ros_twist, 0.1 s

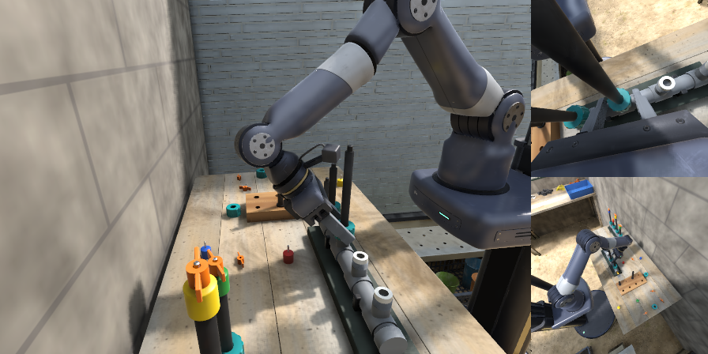R 453 183 94, -67 7 -74, 10 99 0, 48. Base. Camera 628 636 401, -7 -92 -39, -99 10 -4

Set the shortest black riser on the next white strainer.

twist: {linear: {x: 0.041, y: -0.008, z: 0.049}, angular: {x: -0.01, y: -0.04, z: 0.01}}
gripper: {position: 0.048}
cmd_vel: {linear: {x: 0.000, y: 0.000}, angular: {z: 0.00}}
